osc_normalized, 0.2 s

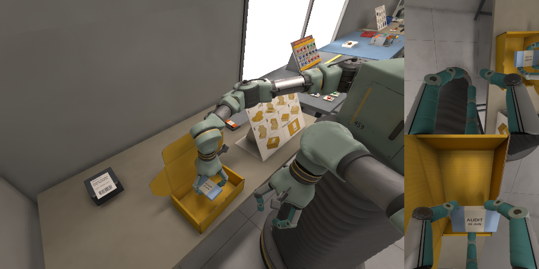R 589 -48 131, -1 0 -100, -14 99 0, 66, tips 0 -36 146, 32 17 145, -43 25 147. L 444 135 229, 28 1 -96, 87 -42 25, 36, tips 0 26 147, 22 -13 146, -22 -13 146. Base. Camera 626 357 703, -5 -77 -64, -99 11 -6

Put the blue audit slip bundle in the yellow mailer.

[0.076, 0.027, -0.210, 0.000, 0.000, 0.000, 0.28, 0.000, 0.000, 0.000, 0.000, 0.000, 0.000, 0.000, 0.000, 0.000, 0.000, 0.003, 0.000, 0.000, 0.000, 0.000, 0.49, 0.000, 0.000, 0.000, 0.000, 0.000, 0.000, 0.000, 0.000, 0.000, 0.000, 0.000, 0.000]
